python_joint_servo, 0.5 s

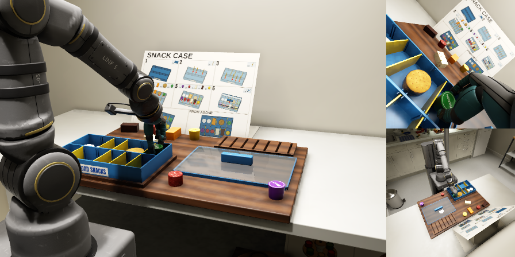R joints 23 -8 14 136 24 17 -29, 428 -22 64, 0 0 -100, 100 0 0, 18, tips 12 18 104, 13 59 105, 6 38 53. Torso joints 492. Base. Camera -365 -441 406, 88 35 -31, 36 -93 -2
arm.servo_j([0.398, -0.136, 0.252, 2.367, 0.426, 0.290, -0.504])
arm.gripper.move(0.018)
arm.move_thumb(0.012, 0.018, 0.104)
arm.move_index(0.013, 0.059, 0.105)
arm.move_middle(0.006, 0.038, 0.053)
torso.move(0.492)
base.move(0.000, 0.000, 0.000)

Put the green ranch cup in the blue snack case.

arm.servo_j([0.378, -0.102, 0.236, 2.386, 0.466, 0.237, -0.551])
arm.gripper.move(0.003)
arm.move_thumb(0.013, 0.030, 0.103)
arm.move_index(0.014, 0.047, 0.103)
